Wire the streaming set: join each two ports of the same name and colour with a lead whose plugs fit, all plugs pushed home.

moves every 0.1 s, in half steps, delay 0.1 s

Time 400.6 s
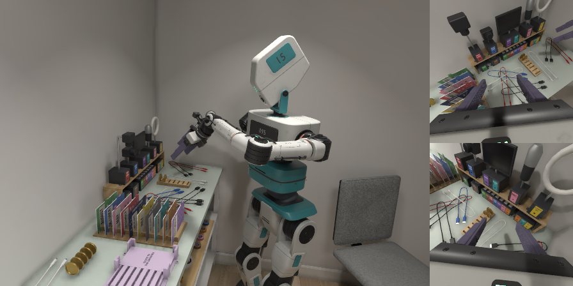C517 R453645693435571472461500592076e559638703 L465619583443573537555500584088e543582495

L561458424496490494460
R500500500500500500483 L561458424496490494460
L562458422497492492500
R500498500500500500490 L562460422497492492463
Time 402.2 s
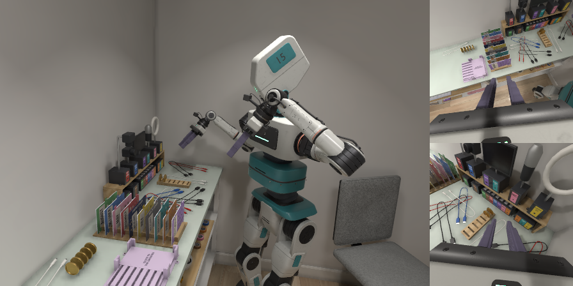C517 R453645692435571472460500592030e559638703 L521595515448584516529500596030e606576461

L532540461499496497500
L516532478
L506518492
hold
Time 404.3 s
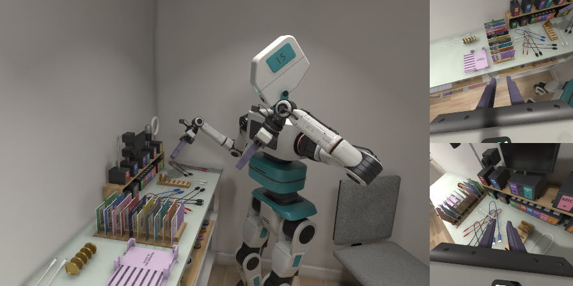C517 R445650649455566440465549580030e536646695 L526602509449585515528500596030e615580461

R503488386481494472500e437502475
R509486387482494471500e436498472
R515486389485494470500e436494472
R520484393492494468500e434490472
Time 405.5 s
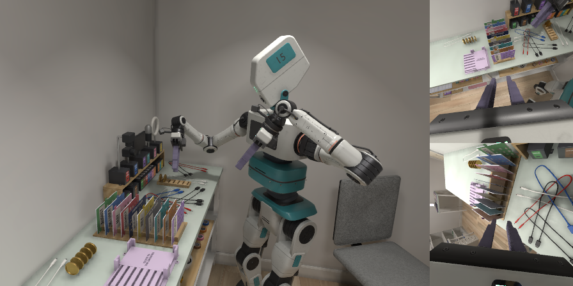C517 R458643590504577436508564577030e497634679 L526602509449585515528500596030e615580461

R519506486527520477500e458448486
R514508497528524480500e463446491
R509510508531528483500e466444492
R503510519532532486500e472442494
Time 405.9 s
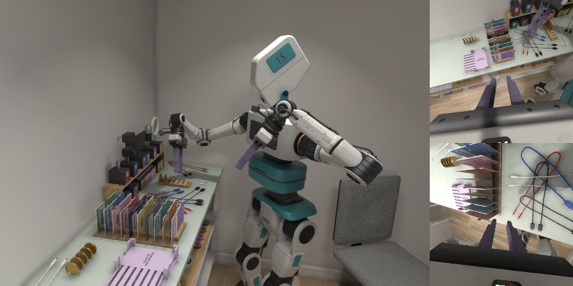C517 R462645586510588453530543585030e487622675 L526602509449585515528500596030e615580461

R498510525533536490500e477442499
R492510534532538492500e480444500
R489506541531540494500e484444502
R485504546529542497500e488448502
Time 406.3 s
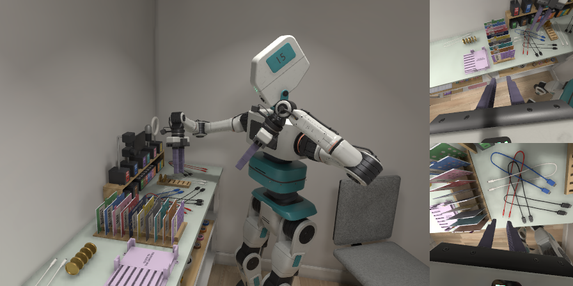C517 R462647592508596474556518581030e481610674 L526602509449585515528500596030e615580461

R483502549529542499500e492452503
R482500551526542500500e495454507
R482498551523542501500e498454510
R484496552523540503500e500454511
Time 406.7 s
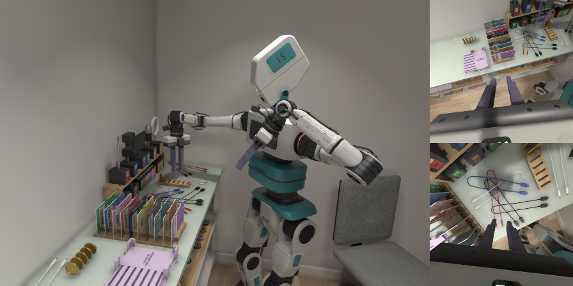C517 R458647602504600494579501561030e479599675 L526602509449585515528500596030e615580461

R483494554522540505500e502462510
R484494552519538506500e502470510
R487496546515536504500e505468509 Le500500500
R487494545515532504500e505472509
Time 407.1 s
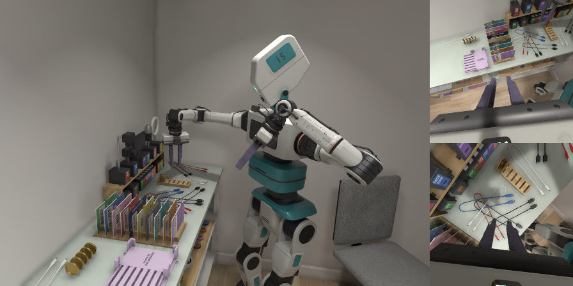C517 R454646614501600509594496534030e480590678 L526602509449585515528500596030e615580461

R489492541513528506500e504478506
R493494536511526505500e504482506
R493494532509524504500e506478507
R495494526507520503500e505484504 Le500500500
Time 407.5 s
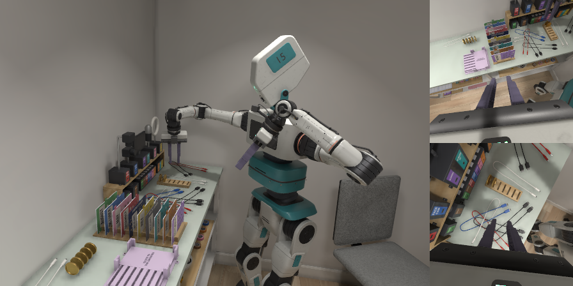C517 R452645624501598520600498509030e481583680 L526602509449585515528500596030e615580461

R496496520507514503500e503490503
R497498516506510502500
R498498510504506502500
hold
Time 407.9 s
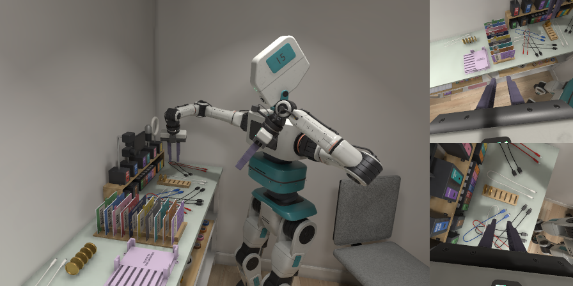C517 R451644628501597524600500499030e482582680 L526602509449585515528500596030e615580461

R499500502
hold
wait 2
B500500503
B500500510
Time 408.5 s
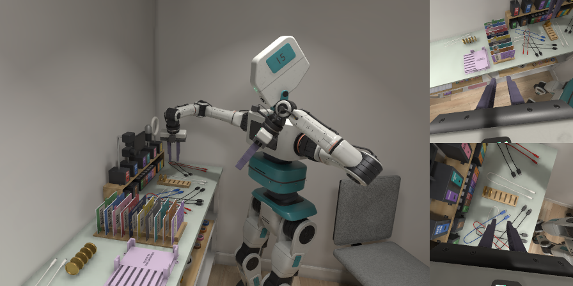C517 R451644629501597524600500498030e482582681 L526602509449585515528500596030e615580461

B500500522
R501500498 L501500498 B500500534
B500500544
R502500496 L503500499 B500500553
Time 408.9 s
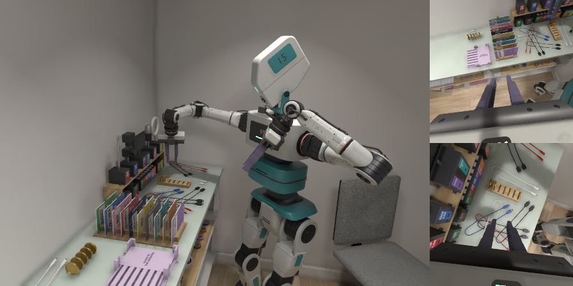C517 R448644615498597524600500508030e474582669 L535602503448585510518500598030e628580464

B500500561
B500500568
R498498499 L501500498 B500500573
B500500575
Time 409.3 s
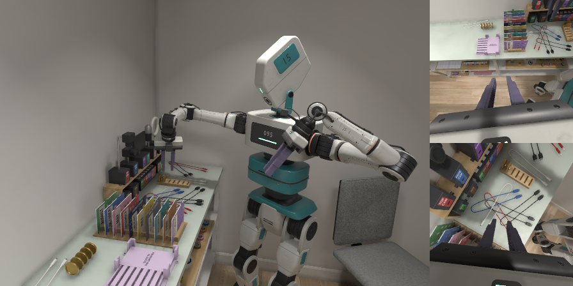C517 R448644589494597524597500525030e464582651 L552602495447585500501500600030e647580471

R501500498 B500500576
B500500576
B500500574
B500500569
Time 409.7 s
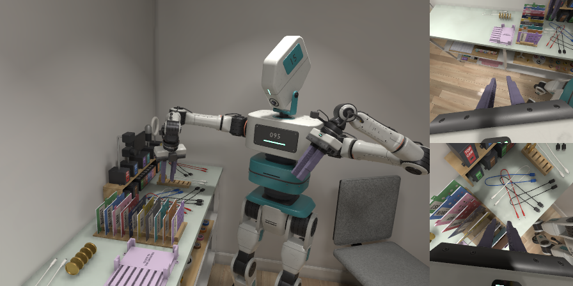C517 R453644556489597522588500547030e455582620 L577602489448585488477500597030e675580488

R499500502 B500500562
B500500555
B500500546
B500500536
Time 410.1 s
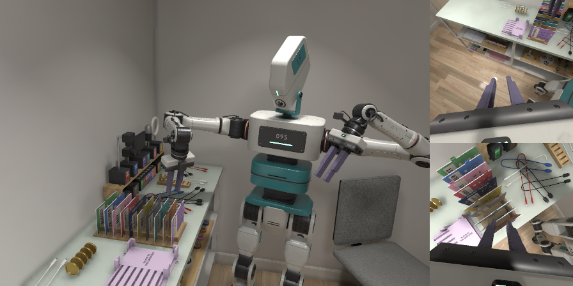C517 R464644530485597519577500564030e453582589 L599602489452585478458500591030e698580511

R499500502 L497500501 B500500526
B500500514
R497500503 B503500504
L498500499 B512500500
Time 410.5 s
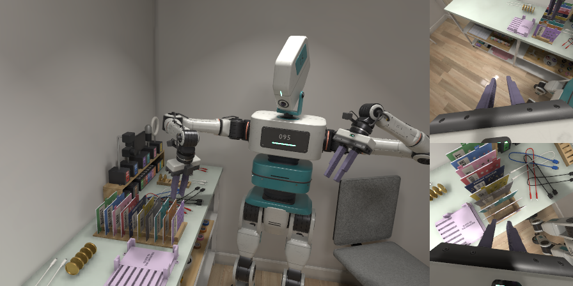C517 R468644524483597518574500568030e454582583 L605602489453585475454500589030e702580516

B525500499
B538500500
B549500500
R499502497500502500500 B556500500
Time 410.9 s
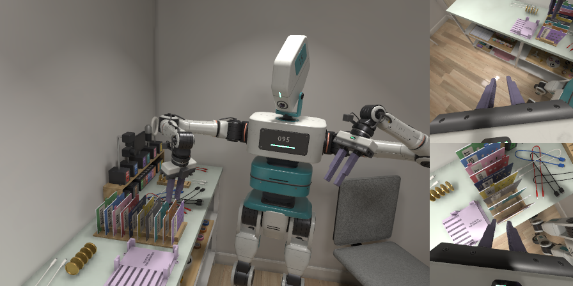C517 R463644512484597518574500568030e451582574 L600602477453585475454500589030e698580506

B560500500
B559500501
B554500501
B547500500
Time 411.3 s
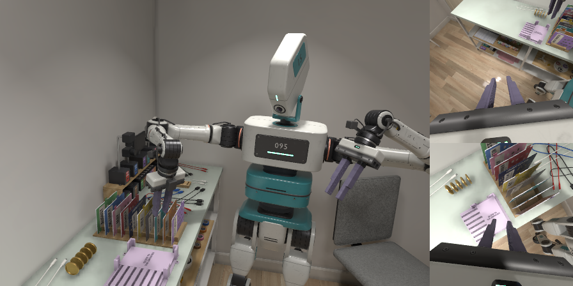C517 R455644487484597518574500567030e443582549 L592602452453585476454500589030e691580482

B536500500
B523500500
B510500499
B501500496
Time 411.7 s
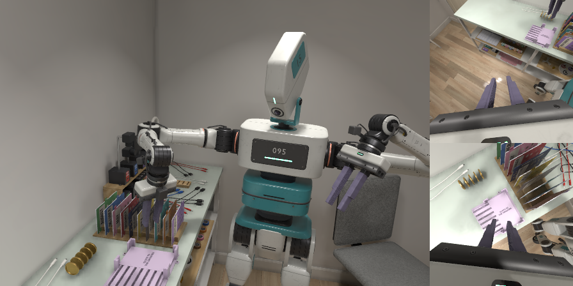C517 R451644473484597518574500567030e438582533 L588602438453585476454500589030e685580466

R501498503 B498500490
B499500481
B500500472
B501500465
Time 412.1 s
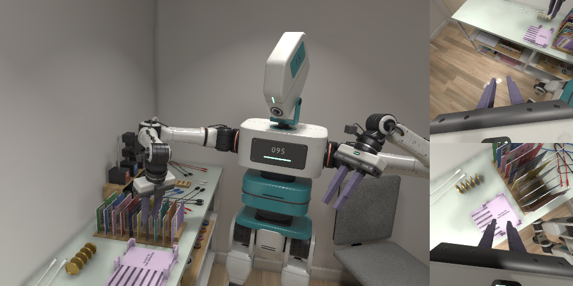C517 R448644479484597519577500564030e437582537 L584602439452585478457500591030e683580463

R499500502 L497500501 B501500458
B501500451
R499500502 L498500499500502500500 B500500444
B500500438
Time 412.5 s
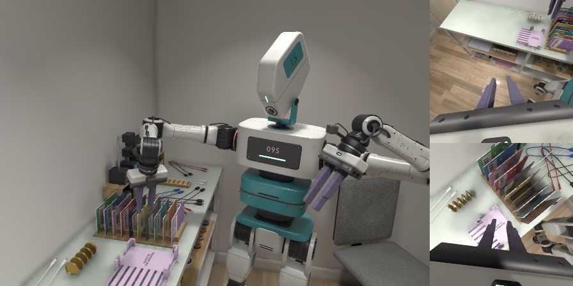C517 R440644497487597520585500553030e437582555 L568602438449585484470500596030e671580449

B500500433
B500500429
B500500426
R499500502 L499500502 B500500423
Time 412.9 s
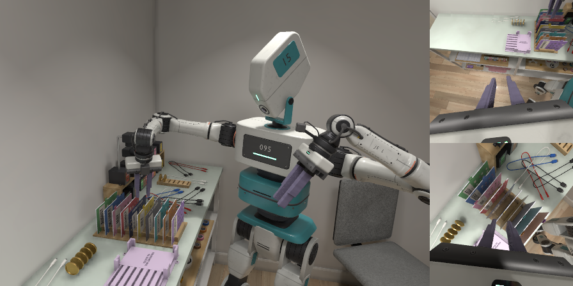C517 R433644526492597523594500534030e442582582 L546602442447585496492500600030e649580431

B500500420
B500500419
B500500419
B500500419
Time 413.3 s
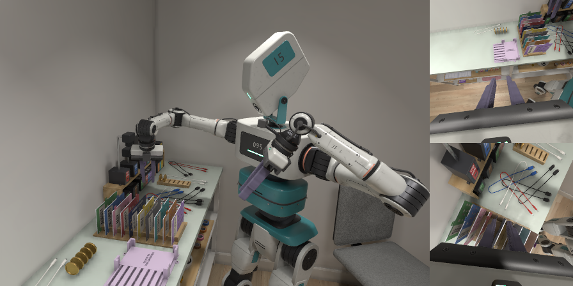C517 R432644562498597524600500510030e454582614 L521602452448585509517500599030e619580416

B500500420
B500500423
B500500426
B500500430
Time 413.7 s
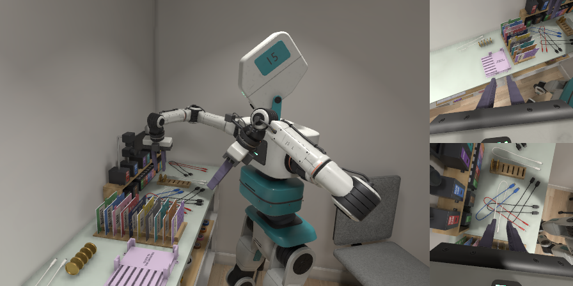C517 R440644596503597524599500485030e474582641 L499602467452585521540500592030e586580409

B500500434
B500500439
R501500498 B500500445
L501500498 B500500452
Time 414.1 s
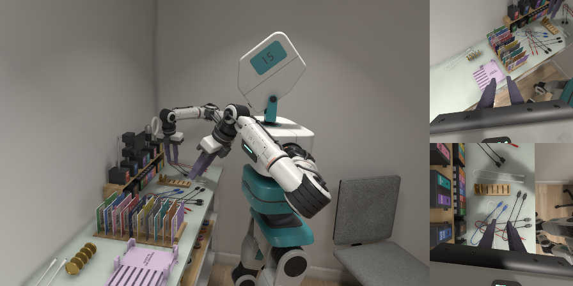C517 R454644623508597522593500464030e500582662 L484602485457585531559500581030e551580410

B500500459
B500500466
R498500499 B500500474
L501500498 B500500482
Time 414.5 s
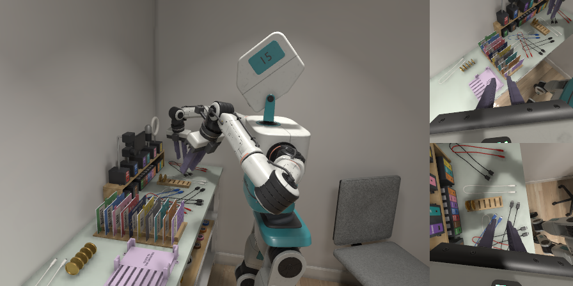C517 R462644635511597521589500455030e511582668 L478602494461585535567500575030e539580413

R499500497 B500500490
hold
hold
L501500498500498500500
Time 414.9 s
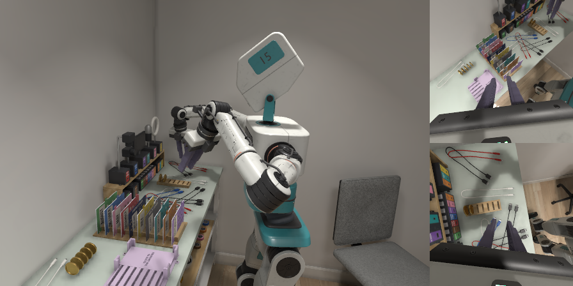C517 R464644637511597521588500453030e515582670 L477602497461585537569500573030e535580414

hold
hold
R493512501503504499496
R484528502506510496493
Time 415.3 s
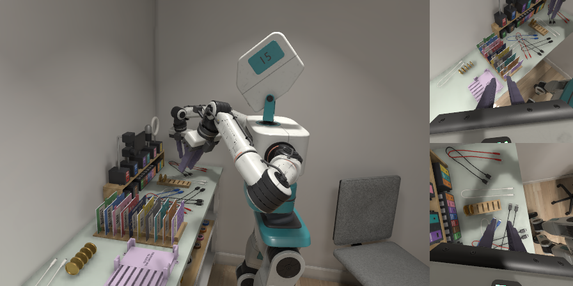C517 R464644637511597522588500452030e515582670 L477602496461585536568500573030e535580414

R472550503512516492500
R468568504515522489500
R470578504516524487500
R475582502516526487500
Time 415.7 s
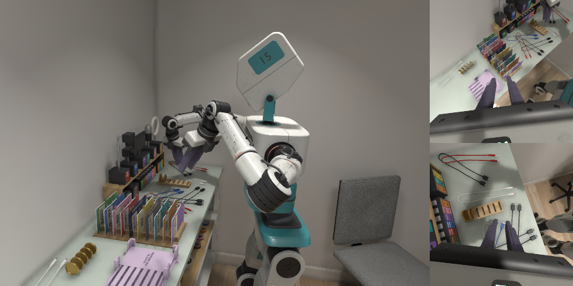C517 R457659638524593529579499439023e503587660 L477602496461585536568500573030e535580414

R481586503518526488500
R486588503516524487500e450540433
R491586501514522487500e461546433
R496580500512520488500e469552435
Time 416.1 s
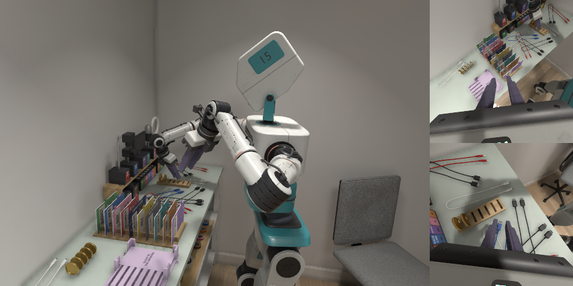C517 R454675639538586534567499426023e495595650 L477602496461585536568500573030e535580414

R500562500508514492500
R498540499503506497500
R499520502502502501500
R499506502
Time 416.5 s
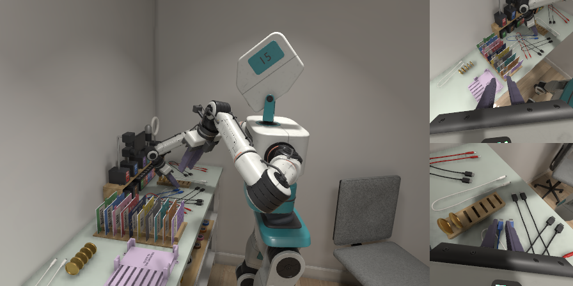C517 R454687639546582534560499420023e489604638 L477602496461585536568500573030e535581414

hold
hold
hold
R498504499
R499508497
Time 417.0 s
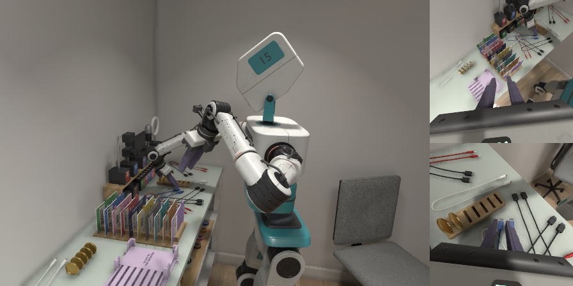C517 R454688639546582534560500420023e489604638 L477602496461585536568500573030e535581414

R499510497
R497510497
R496510498
R498508499
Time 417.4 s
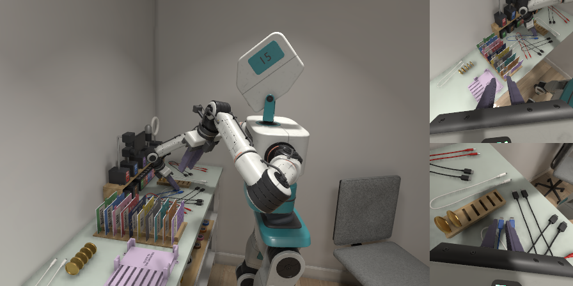C517 R454690638546582534560500420023e489606636 L477602496461585536568500573030e535581414

R500508500
R502508501
R500506500
R500506500
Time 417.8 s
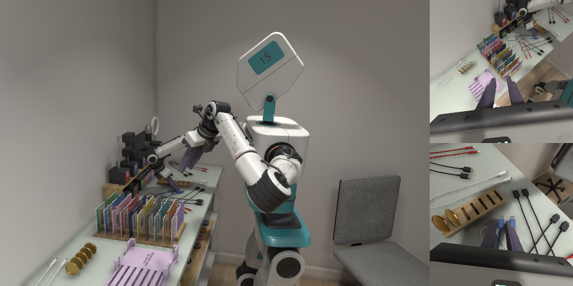C517 R454692638546582534560500420023e489607635 L477602496461585536568500573030e535581414

R500506500
R500506500
R500506500
R500508500
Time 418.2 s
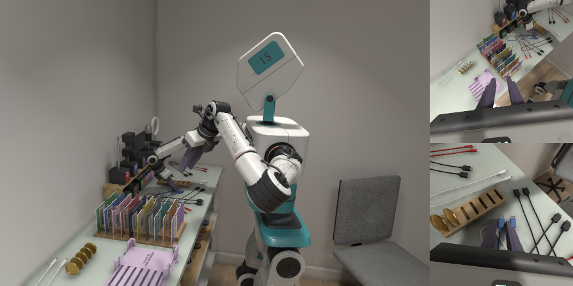C517 R454693638546582534560500420023e489608635 L477602496461585536568500573030e535581414

R500500500
hold
hold
hold
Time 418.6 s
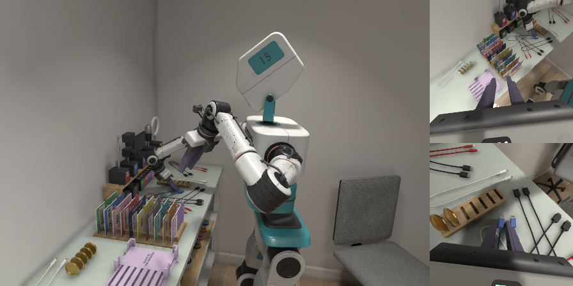C517 R454693638546582534560500420023e489608635 L477602496461585536568500573030e535581414

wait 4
R502500501500500500477
hold
R501500503
hold
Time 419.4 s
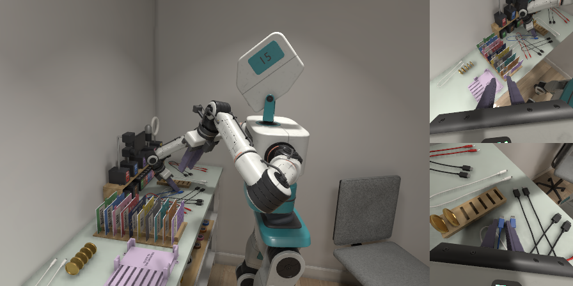C517 R454693638546582534560500420015e489608635 L477602496461585536568500573030e535581414

hold
hold
R500498500
R500490500
R500482500499498502500
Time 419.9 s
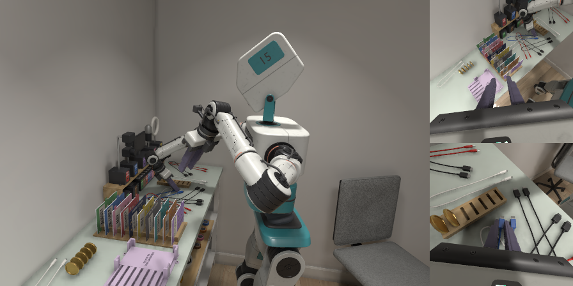C517 R454693639546582534560500420015e489608636 L477602496461585536568500573030e535581414

R498472499497490503500
R497466501494482504500
R495472502493474506500
R493480501492470508500
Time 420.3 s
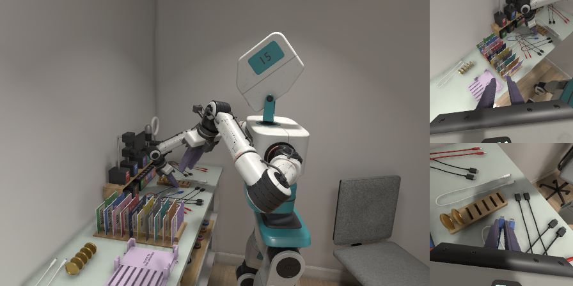C517 R453686639540584536568500427015e491603641 L477602496461585536568500573030e535581414

R494484499490468509500
R492484499491468507500
R490486498491468507500
R486488496489466506500e517480527
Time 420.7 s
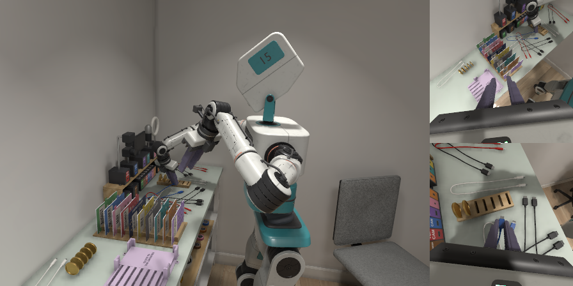C517 R451682638523589538586500448015e496598651 L477602496461585536568500573030e535581414

R485488496489466504500e513480521
R483490493490466502500
R483496493492466503500
R481498494492466503500
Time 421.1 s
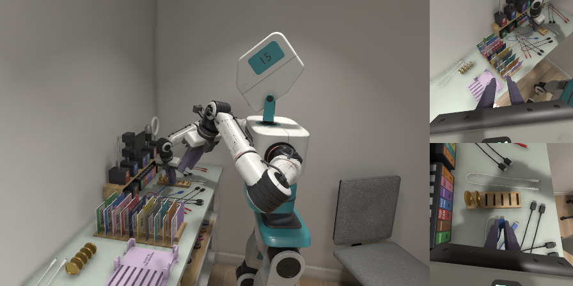C517 R448680637512592536595500470015e498595654 L477602496461585536568500573030e535581414

R481500494493466501500
R479502493493464501500
R479504493496464500500
R481504494496466500500
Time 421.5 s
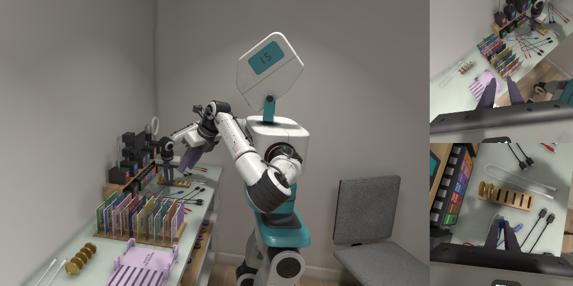C517 R444681636501594533600500496015e500595657 L477602496461585536568500573030e535581414

R480506496497464501500
R480506496499464502500e501492503
R479508498502464501500e498494499
R479506498502464501500
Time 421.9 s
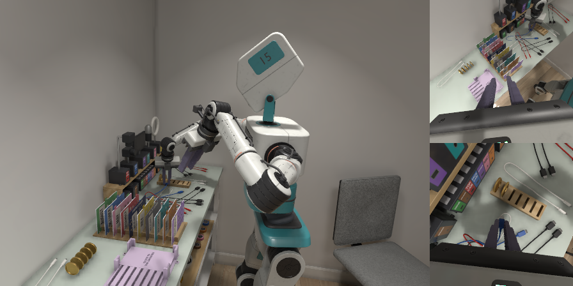C517 R439682635492595531597501524015e501594658 L477602497461585536568500573030e535581414

R481508498502466501500
R480508500504466502500
R480508500505466504500
R480506502507464505500
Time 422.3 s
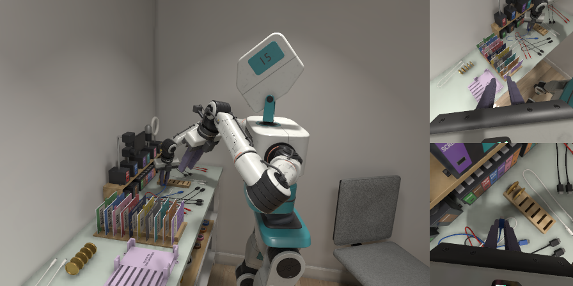C517 R434684635481594530586501552015e502595659 L477602496461585536568500573030e535581414

R480506502507464505500
R480506500507466505500
R480506500508466508500
R480506500507466509500e511496511
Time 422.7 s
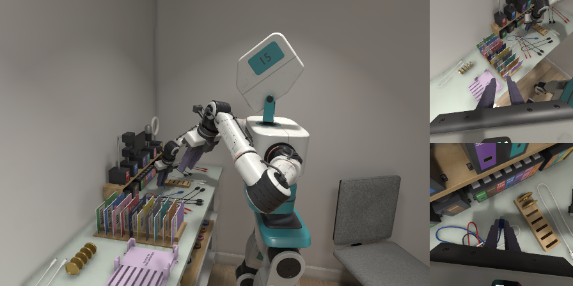C517 R430685635471591529571500570015e503595660 L477602496461585536568500573030e535581414

R480506502507468509500
R478504499507468509500
R478504499506466511500
R478502501505466513500
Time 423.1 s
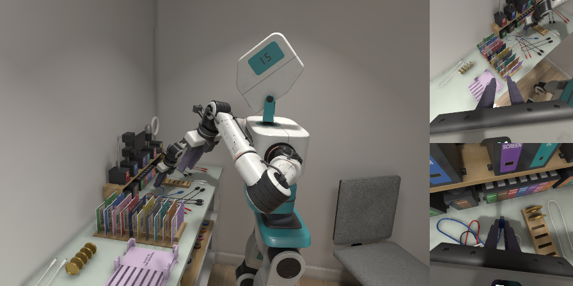C517 R425686635456587523548501588015e506595663 L477602496461585536568500573030e535581414

R478502499505468513500
R478504499505468513500
R471504501505470513500
R469504502503476512500
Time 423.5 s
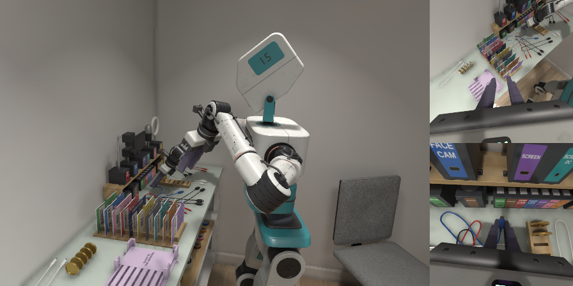C517 R421687635444582515527501596015e510596666 L477602496461585536568500573030e535581414

R471504503501484507500e493496495
R474504504500492504500e489498491
R482500501
hold
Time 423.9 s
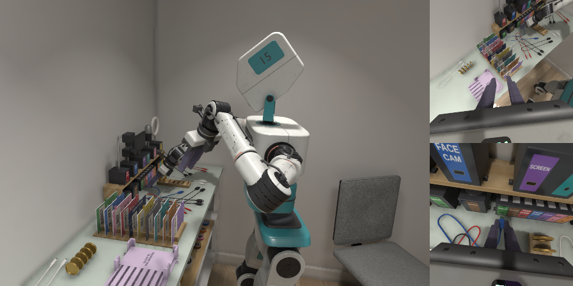C517 R415688636439578510517501599015e509596666 L477602496461585536568500573030e535580414

R500498500500500500500
hold
hold
R496502500
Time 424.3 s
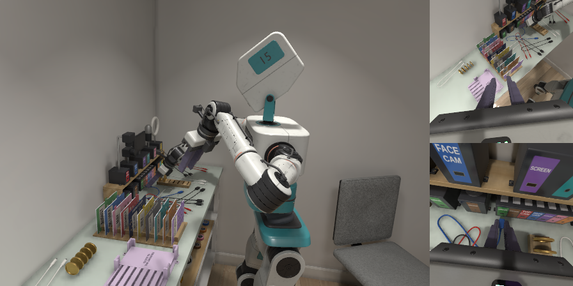C517 R414688635439578510517501599015e509597666 L477602496461585536568500573030e535580414

R489504500500498500500
R485504500
R481502503502500501500
R481498503
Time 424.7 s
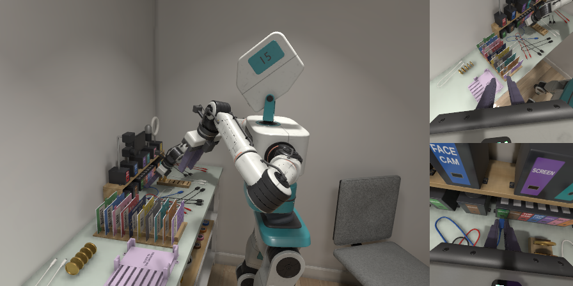C517 R412688636438578510516500599015e508597665 L477602496461585536568500573030e535580414

R481496503501500503500
R476496505
R471494507501500507500
R468492508
